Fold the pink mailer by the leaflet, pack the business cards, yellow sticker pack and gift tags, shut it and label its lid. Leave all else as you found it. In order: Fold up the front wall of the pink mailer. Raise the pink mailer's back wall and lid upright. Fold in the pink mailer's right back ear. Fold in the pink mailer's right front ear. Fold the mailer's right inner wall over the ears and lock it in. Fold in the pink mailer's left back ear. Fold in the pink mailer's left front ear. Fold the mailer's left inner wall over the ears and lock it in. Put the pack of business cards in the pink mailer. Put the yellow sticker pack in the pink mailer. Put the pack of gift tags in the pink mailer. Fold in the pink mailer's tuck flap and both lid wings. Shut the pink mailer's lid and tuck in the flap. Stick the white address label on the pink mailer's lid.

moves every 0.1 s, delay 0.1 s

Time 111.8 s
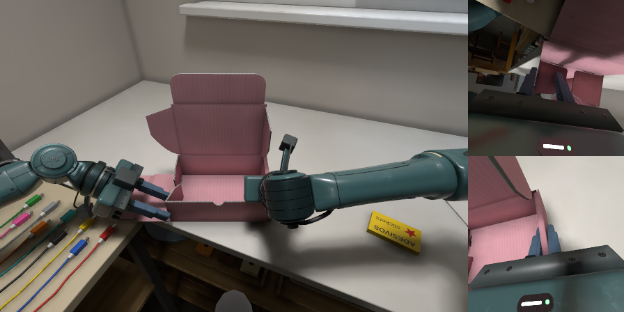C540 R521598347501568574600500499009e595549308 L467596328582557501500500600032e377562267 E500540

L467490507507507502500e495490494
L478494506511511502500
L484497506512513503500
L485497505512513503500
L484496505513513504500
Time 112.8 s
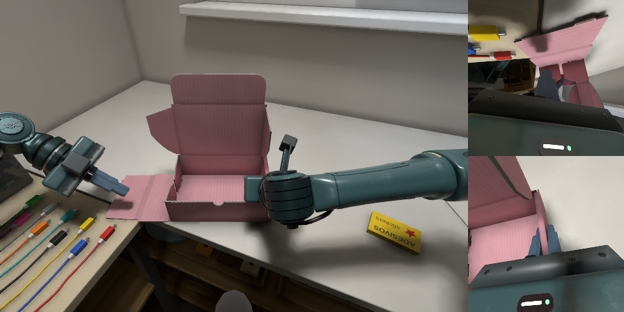C540 R521598347500568573600500499009e595549308 L444591334575566494537465586000e376558267 E500540

L485497505512513504500
L485499505512513504500
L486501505513513503500
L487503505513513503500
L489504505513513503500
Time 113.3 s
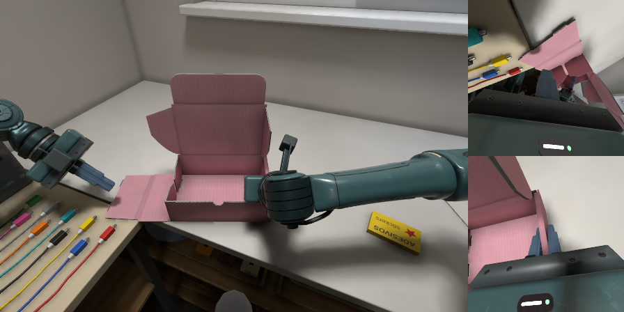C540 R521598347500568574600500499009e595550308 L436590336569572493558450565000e376557268 E500540

L491505505513513503500
L492507504513513503500
L492509504513513504500
L492510504513513504500
L493511504513513503500
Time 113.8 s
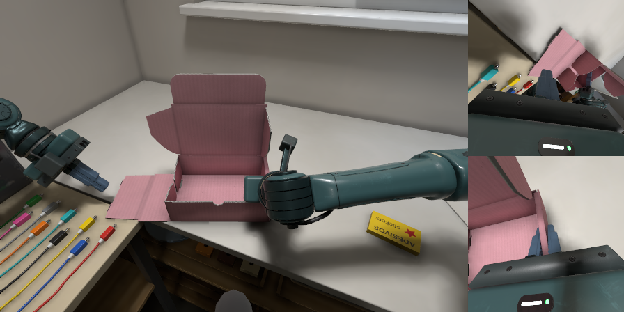C540 R521598347500568574600500499009e595550308 L431592338564577495572442539000e377558269 E500540

L493511504512513503500
L494511504512512503500
L495509503510510503500
L496506502508507502500
L497503501504504501500
